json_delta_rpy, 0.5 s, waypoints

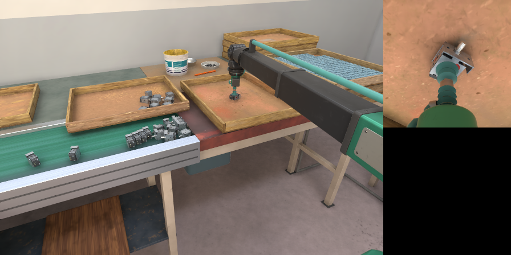R 849 583 41, 1 0 -100, 31 -95 0, 0. Camera -190 360 492, 79 34 -51, 38 -92 -2

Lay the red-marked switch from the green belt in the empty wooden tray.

{"arm": {"position": {"x": 0.0, "y": 0.1, "z": -3.4}, "rotation": {"roll": -0.2, "pitch": 0.5, "yaw": 0.0}, "grip": 1.00}}
